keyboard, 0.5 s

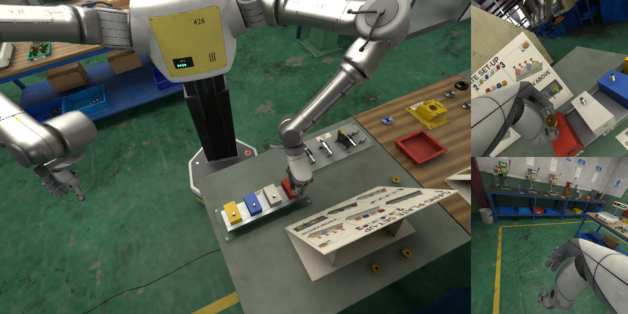R -500 543 257, -6 93 -37, -95 7 32, 51, tips 13 17 134, 26 84 135, 7 84 136, -11 43 71. L 148 773 364, 1 100 1, -34 0 94, 21, tips 15 -31 134, 26 -68 135, 7 -68 135, -11 -47 60. Base. Camera 880, -7 84 54, 100 9 0

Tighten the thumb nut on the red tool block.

R> x1 L> e7 z2 thumb -1 18 5 index 1 -9 2 middle 0 -8 3
